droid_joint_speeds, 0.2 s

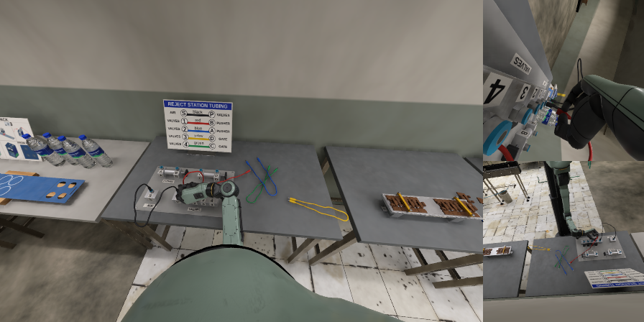R joints 9 5 102 75 -81 -148, 609 148 114, 83 48 -29, -49 87 6, 0, tips 23 42 129, 25 67 131, 8 55 74, -14 53 66. Torso joints 670. Base. Head -15 48. Camera 106 -20 799, 65 -17 -74, -26 -97 0

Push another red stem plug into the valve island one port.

[0.00, 0.00, 0.01, -0.02, 0.00, 0.01, 1.00, 0.000, 0.000, 0.000, 0.000, 0.000, 0.000, 0.000, 0.000, 0.000, 0.000, 0.000, 0.000, 0.000, 0.000, 0.000, 0.00, 0.00, 0.00]
